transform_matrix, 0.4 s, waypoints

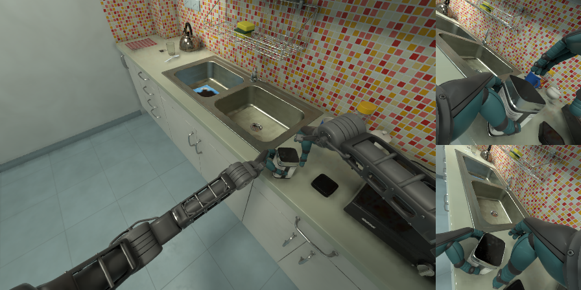R 728 -32 151, 0 0 -100, 95 31 0, 96, tips 15 -10 124, 21 104 125, 4 102 126, -13 103 122. L 723 4 53, 39 -82 -42, -90 -43 0, 69, tips 15 -5 124, 21 -89 125, 4 -89 125, -12 -89 121. Camera 230 36 639, 59 31 -75, 46 -89 0
right matrix: -0.306 0.952 0.003 0.728 0.952 0.306 -0.001 -0.032 -0.002 0.003 -1.000 0.151; gripper: 0.096; thumb: 0.015 -0.010 0.124; index: 0.021 0.104 0.125; middle: 0.004 0.102 0.126; ring: -0.013 0.103 0.122
left matrix: 0.179 -0.904 0.388 0.723 -0.378 -0.427 -0.821 0.004 0.908 0.001 -0.418 0.053; gripper: 0.069; thumb: 0.015 -0.005 0.124; index: 0.021 -0.089 0.125; middle: 0.004 -0.089 0.125; ring: -0.012 -0.089 0.121

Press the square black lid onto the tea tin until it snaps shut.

right matrix: -0.173 0.985 -0.003 0.732 0.985 0.173 -0.003 -0.061 -0.003 -0.004 -1.000 0.150; thumb: 0.015 -0.011 0.123; middle: 0.004 0.105 0.126; ring: -0.012 0.104 0.122
left matrix: 0.180 -0.904 0.388 0.723 -0.377 -0.428 -0.822 0.004 0.909 0.001 -0.418 0.053; gripper: 0.054; thumb: 0.015 -0.023 0.123; index: 0.021 -0.079 0.125; middle: 0.004 -0.085 0.125; ring: -0.012 -0.086 0.121
